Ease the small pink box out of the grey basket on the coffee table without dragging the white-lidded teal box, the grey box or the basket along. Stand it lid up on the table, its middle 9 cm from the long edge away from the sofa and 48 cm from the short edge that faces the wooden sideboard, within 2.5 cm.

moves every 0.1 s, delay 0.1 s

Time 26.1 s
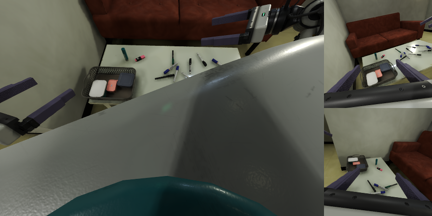C568 R540567359419541542547502588128e605580268 L408570300526539589596503471128e417600198 E476568

hold
E502490
E505465
E510434
E513413
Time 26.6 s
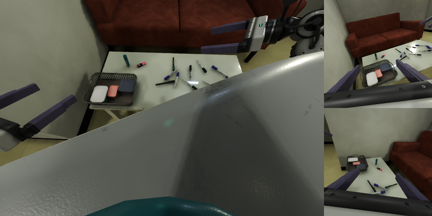C561 R543569355420541544549502587128e606582263 L409572299528539588595503469128e416602197 E477561

E514411
E510432
hold
hold
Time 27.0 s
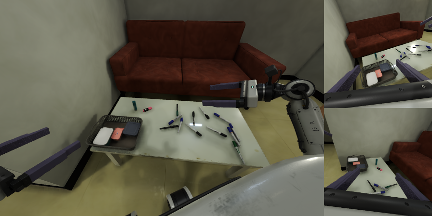C542 R549576347422541548553502585128e607588251 L413578298533539586593503463128e414609195 E480542

hold
hold
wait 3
R500502500 L500502500
R500509500e500509500 L500509500e500509500
